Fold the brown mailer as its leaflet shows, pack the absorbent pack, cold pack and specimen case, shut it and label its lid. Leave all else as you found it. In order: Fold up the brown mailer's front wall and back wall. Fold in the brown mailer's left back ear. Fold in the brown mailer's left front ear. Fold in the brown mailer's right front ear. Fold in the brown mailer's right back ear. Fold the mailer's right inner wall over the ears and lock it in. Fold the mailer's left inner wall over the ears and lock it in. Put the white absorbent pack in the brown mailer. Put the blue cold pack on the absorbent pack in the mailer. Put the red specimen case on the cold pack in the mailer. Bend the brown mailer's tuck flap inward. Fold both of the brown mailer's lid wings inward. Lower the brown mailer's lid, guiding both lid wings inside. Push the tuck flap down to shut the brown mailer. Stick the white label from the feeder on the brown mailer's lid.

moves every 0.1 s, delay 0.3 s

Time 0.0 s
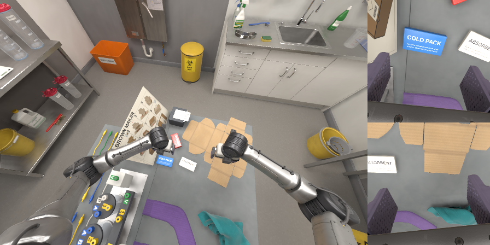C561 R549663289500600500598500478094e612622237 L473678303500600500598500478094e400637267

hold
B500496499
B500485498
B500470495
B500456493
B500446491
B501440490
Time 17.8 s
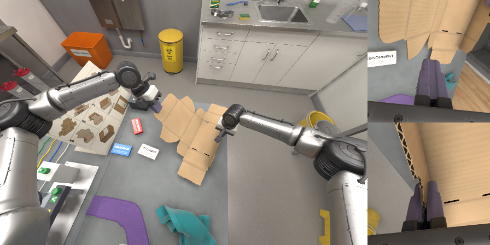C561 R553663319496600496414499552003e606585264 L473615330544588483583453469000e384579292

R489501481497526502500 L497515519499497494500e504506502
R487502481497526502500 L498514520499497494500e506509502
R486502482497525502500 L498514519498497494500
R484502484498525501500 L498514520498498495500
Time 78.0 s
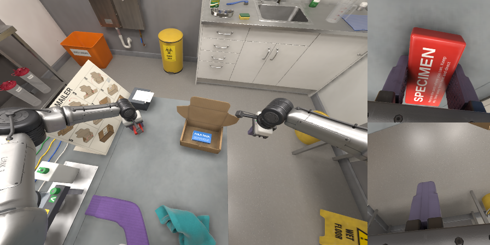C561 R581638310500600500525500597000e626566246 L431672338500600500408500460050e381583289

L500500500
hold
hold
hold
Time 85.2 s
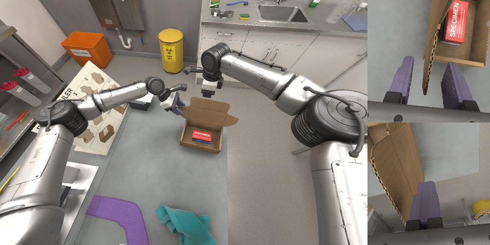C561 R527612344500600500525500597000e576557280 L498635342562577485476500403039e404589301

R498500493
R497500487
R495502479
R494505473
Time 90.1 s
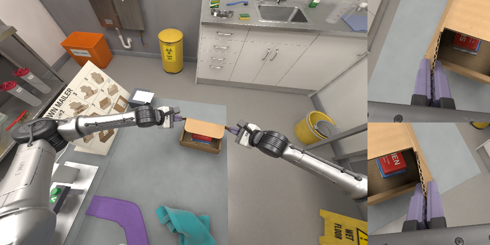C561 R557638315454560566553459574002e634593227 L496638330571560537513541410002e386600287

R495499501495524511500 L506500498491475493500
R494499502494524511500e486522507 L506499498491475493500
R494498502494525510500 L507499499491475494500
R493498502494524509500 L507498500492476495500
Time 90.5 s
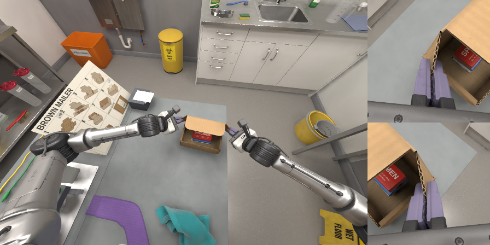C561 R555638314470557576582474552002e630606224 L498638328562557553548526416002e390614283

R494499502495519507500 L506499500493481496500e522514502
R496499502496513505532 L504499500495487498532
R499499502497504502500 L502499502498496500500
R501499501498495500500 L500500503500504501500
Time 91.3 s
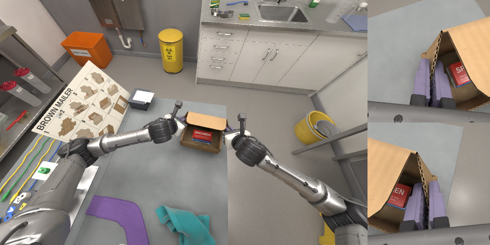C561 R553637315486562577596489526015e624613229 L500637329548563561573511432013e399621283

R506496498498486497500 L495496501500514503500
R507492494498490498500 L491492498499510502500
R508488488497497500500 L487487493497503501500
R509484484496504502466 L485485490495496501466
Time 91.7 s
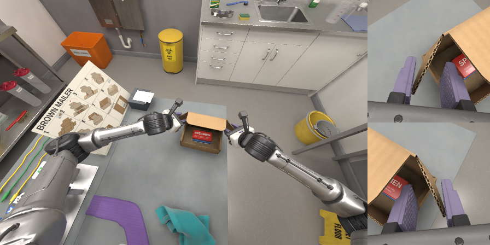C561 R555636316472565571587486547034e628606228 L498636330557565550555514418034e394614285

R510488488491510504500e506488497 L486488494491490501500
R511496497486514505500 L489495502486486501500
R511501505482518507500 L492501509481482502500
R511503507480520508500 L493504511478480503500
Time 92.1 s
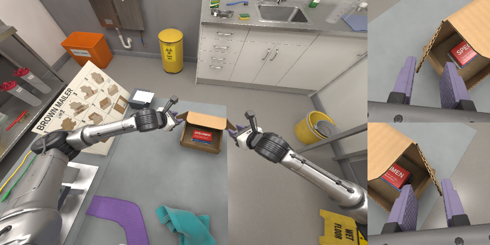C561 R559631310473570566589492545032e632600225 L493630327554570546558509419034e389609285

R511504506479521508500 L493504511477479503500e516494513
R511505506478521508500 L493504510477479503500
R511505507478521508500 L493504511478479503500
R511504506479521508500 L494505510478479503500
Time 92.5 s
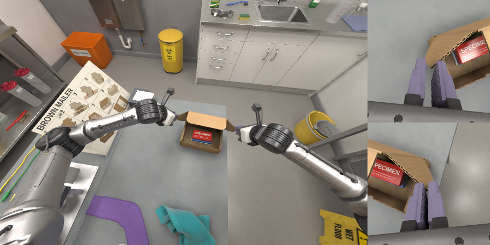C561 R564632312481584551598511518000e630599231 L489632331540584536578489438003e394608289

R510504506479521507500 L494504510477479502500
R510504506478521508500 L494504510477479502500
R509503506478520508500 L494503510478479503500
R509503506480520507500 L495503509478480503500
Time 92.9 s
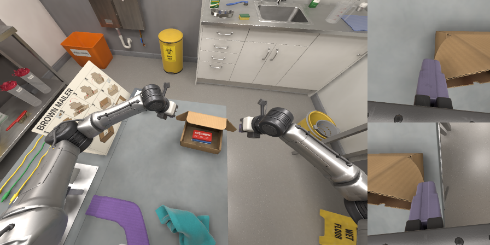C561 R568633315482594528596523482000e626599238 L487633336528595516593477471000e401607293

R508502505483517506500 L496502507482483502500
R505502503488512505500 L497502505487488502500
R503501501494506502500 L498501502493494501500
hold
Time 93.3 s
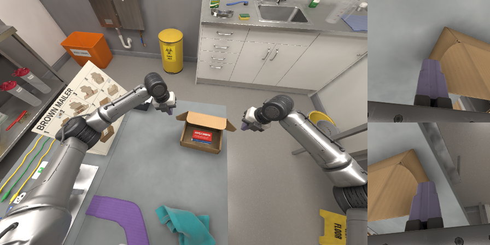C561 R572635317476597505583523449000e622599243 L485635339523597493597477506000e408606296

R500500500500500500500 L499500500
hold
hold
hold
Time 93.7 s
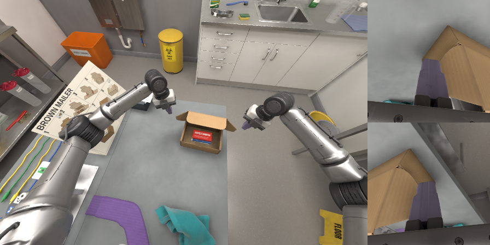C561 R573635318474597501579522443000e621599244 L484635340523597488597479513000e410606297

R494503502499500500500e497498505 L507503499499500500500
R487506503497500501500 L514505497498500501500
R480505501495500501500 L520506492496500501500
R475504498494500501500 L523505486494500501500
R471503495493500502500 L523504481493500502500
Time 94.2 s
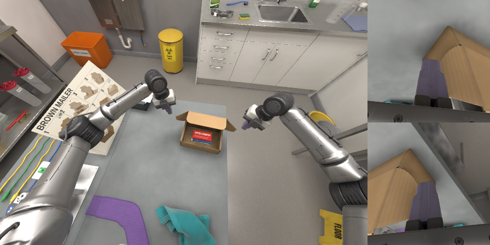C561 R571636318474597500579521443000e620599246 L486636340523597488597479513000e412607297

R471502493493500502500 L522501480493500502500
R474500494494500501500 L521500483494500501500
R476500498496500501500 L520500487495500501500
R482501501 L517501492
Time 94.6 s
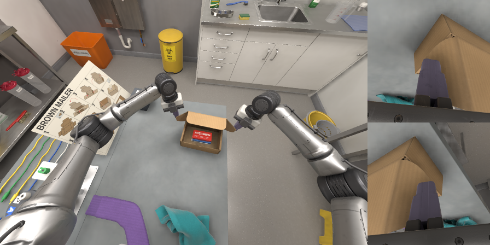C561 R560637317472596491579518441000e614601251 L495637333520596479597483515000e420609298

R488501502 L512501496
Le502498501
hold
hold
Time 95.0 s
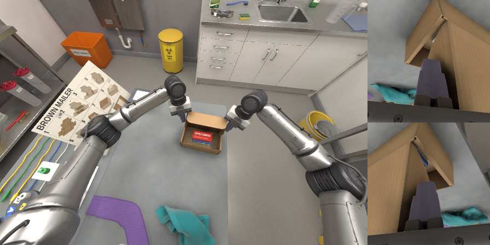C561 R552638316471595487579516441000e610602255 L502638329519595474598485515000e425610299

hold
R499502499 L500502499
R499504497 L500504497
R498507494500499500500 L499506493500499500500
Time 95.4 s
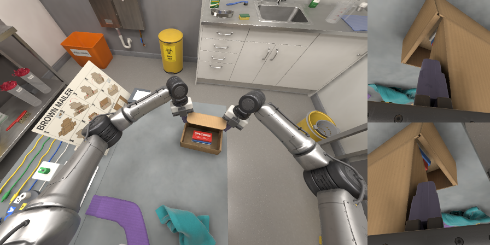C561 R551638317471595487579516441000e610602255 L503638328519595474598485515000e425609299

R497508490 L498508490
R496508486 L497508486
R496508483 L496508483
R495510482 L496510481
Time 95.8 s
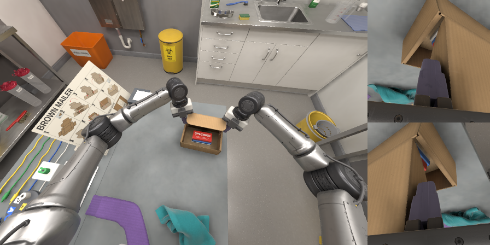C561 R550640315471595486579516441000e610604254 L503639327519595474597484516000e424611298

R495512481 L495511481
R496513482 L495512482
R498513483 L494513484
R499514484 L493514486
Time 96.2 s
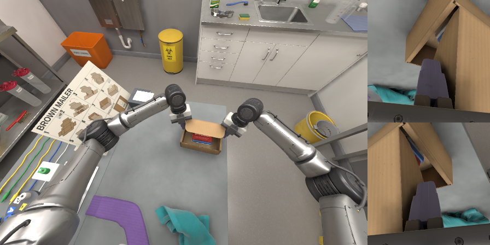C561 R549643308471595487579517441000e613607249 L501643320520595475597484516000e419614295

R500514485 L493514487
R501512487 L494511489
R501509491 L496508492
R501505495e503499497 L498504496
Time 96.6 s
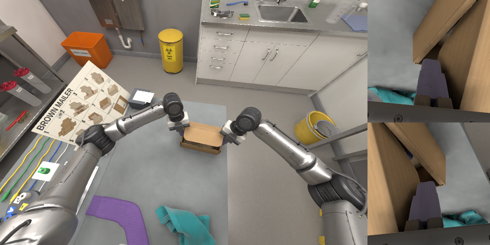C561 R548648301471595487579516441000e615609245 L498648313519595475597484516000e415618292

L499501499
hold
hold
R507495498
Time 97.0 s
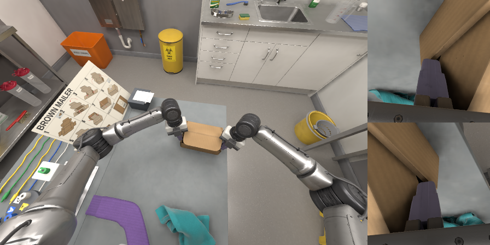C561 R548651298471595487579516441000e616610243 L497651311519595474597484516000e413619291

R514490497500499500540
R519484496503493499540
R518481497506485499540
R514477499510474499540
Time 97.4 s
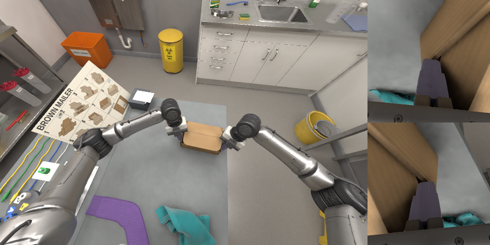C561 R550649298471595486579516441000e618608242 L497651311519595474597485516000e414619291

R509476500514465498540
R506475501516460497540
R504477502516459497540
R500479503515459497538
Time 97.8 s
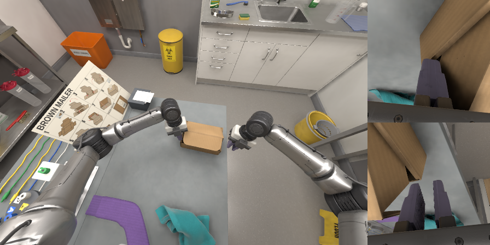C561 R557641297476596490593520468024e623602240 L497651311520595474597484516000e413619291

R493482503513460497500
R481488505510461495500e490491518
R469495507508462493500e480493528
R460500508506461491500e471495535
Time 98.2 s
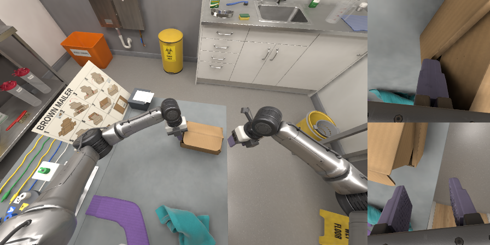C561 R557631297483599500594516530060e624597242 L497651311520595474597484516000e413619291

R456502508505462490500e466495537
R455503509505463490500
R457506509505465491500
R468514508503476494500
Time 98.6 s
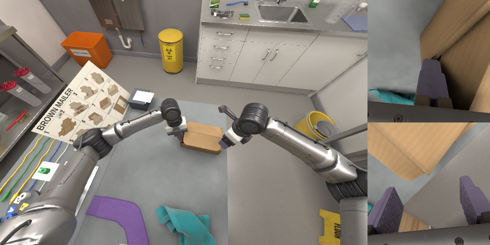C561 R544630301493600504563501577076e613595256 L497651311519595474597484516000e414619291

R479522506502487497500
R489527504501495499500
R493526502
R497518501
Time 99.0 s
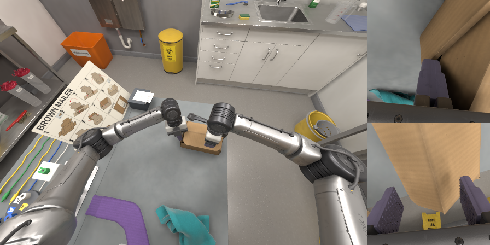C561 R528634304502600508526491596076e600595265 L497650311519595474597485516000e414619291

R499510500
R500505500
hold
hold
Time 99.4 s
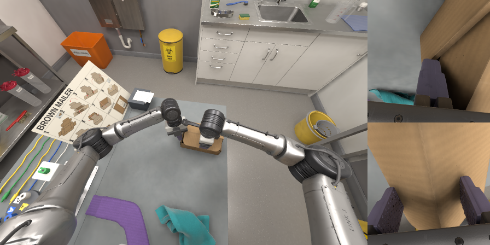C561 R526642305502600509523490597076e598599265 L497651311519595474597485516000e413619291

hold
R501501501502500500500 L494497501
R501501503504500499464 L486493504500500501540
R501501505507500498500 L478489513501502505540
R501501507510500498500 L472487525501505510540
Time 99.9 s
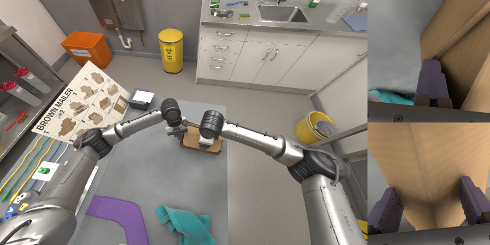C561 R526643305502599510523490597076e598599265 L497651311519595474597485516000e413619291

R502501508512500498500 L470487541503509519540e507460524
R502501508511500497500 L470489554504512527538e520441534
R502501507509501498500 L471490561506513531500e531433534
R502501505507500499500 L470493563507514532500e539438527
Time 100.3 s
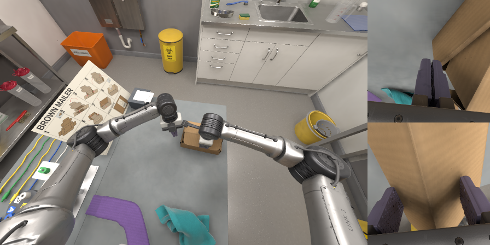C561 R526644308505598521522478595074e599599265 L487646318508596475599495511010e411610296

R501504500506500499500 L469497562508514531500e544454518
R500506496506500498500 L469500563510514531500e547476509
R499509495509500498500 L471504563511514531500e552494502
R499511495511500497500 L473507561512514530500e556508498
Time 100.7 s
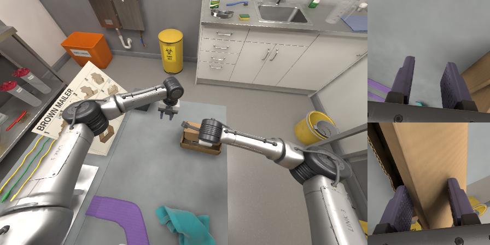C561 R527644310508594534522465591041e599600264 L474643344462591486592538494044e427585307

R499512495512500497500 L479507550511512524500
R499512496512500497500 L485506536508509517500
R500510497510500498500 L493505519504506509500
R500508497507500499500 L499504506502503504500
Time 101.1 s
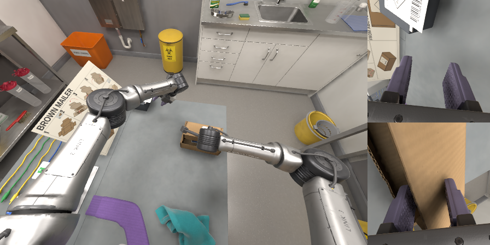C561 R526647309511588547520452585041e599603263 L462644370426567509566574487044e449587306

R500505498503500499500
hold
hold
hold
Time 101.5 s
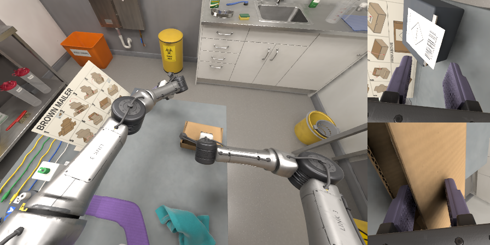C561 R526651308513580559519440578042e599606261 L459645377420557517556582488044e455590305

hold
hold
L500501499
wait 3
R500501498495500501500
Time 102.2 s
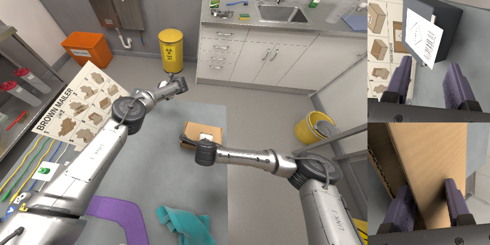C561 R526651308514580559518440578041e599606261 L459646377420557518556582488044e455590305

R499501496489500503524
R499500493482500504500
R498500491477500505500e500492504
R498502491476500505500
R498505492479500505500 L500500500
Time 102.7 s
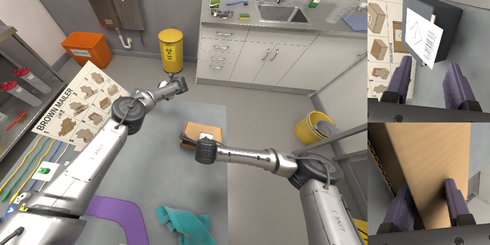C561 R526651307512586550520449583042e599605262 L459646377420557518556582488044e455590305

R498511493485500504500
R499516494490500502500
R499515496494500501500
R500510498
